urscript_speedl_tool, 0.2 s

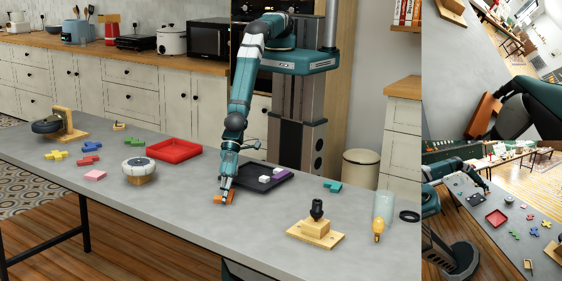R 49 692 1473, -10 99 2, -23 -1 -97, 58, tips 15 -2 124, 16 99 126, 6 45 64. Base. Camera 1561, 0 33 95, 100 1 0

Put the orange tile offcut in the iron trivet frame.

speedl(in_tool([0.003, 0.003, -0.002, 0.04, 0.55, 0.78]), a=5)
rq_move(139)
set_thumb([0.000, 0.000, 0.000])
set_index([-0.004, 0.007, 0.001])
set_middle([0.000, -0.001, 0.005])
set_base([0.000, 0.000, 0.00])
